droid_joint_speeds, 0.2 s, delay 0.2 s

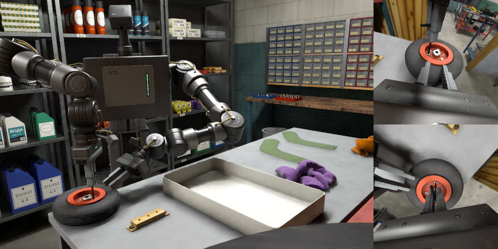R joints 106 21 -117 100 -66 11 -83, 532 -177 103, 1 0 -100, 94 -33 1, 4. L joints 57 19 -94 109 -2 -34 -117, 476 -123 64, 42 -82 -39, -89 -45 0, 28. Torso joints 698. Base. Camera 1403 -138 460, -93 28 -23, 30 95 -3

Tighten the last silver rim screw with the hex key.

[-0.12, 0.05, 0.22, -0.01, -0.19, -0.10, 1.89, 1.00, 0.00, 0.00, 0.00, 0.00, 0.00, 0.00, 0.00, 0.74, -0.001, 0.000, 0.000, 0.00]
